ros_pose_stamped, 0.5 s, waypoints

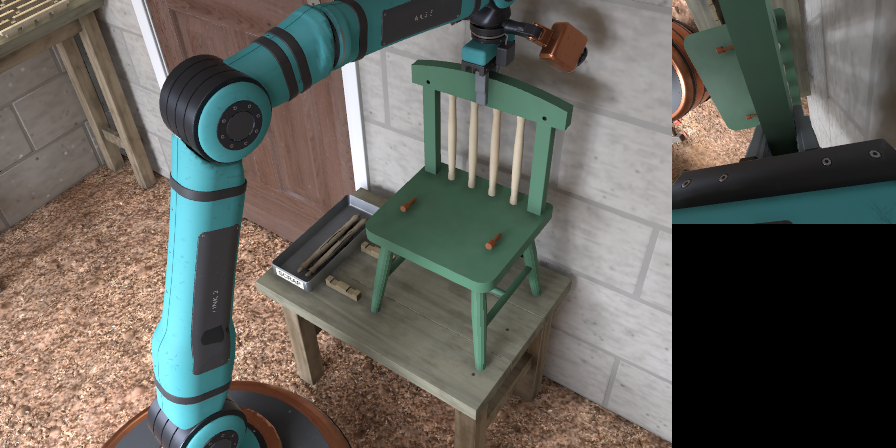R 692 -391 507, 0 0 -100, 93 -36 0, 24. Camera -439 -550 1242, 67 30 -68, 32 -94 -11
pose: {position: {x: 0.6922, y: -0.3915, z: 0.5069}, orientation: {x: 0.824, y: 0.567, z: -0.001, w: 0.001}}
gripper: {position: 0.0239}

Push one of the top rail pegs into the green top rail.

pose: {position: {x: 0.6921, y: -0.3911, z: 0.5107}, orientation: {x: 0.821, y: 0.571, z: -0.001, w: 0.002}}
gripper: {position: 0.0419}
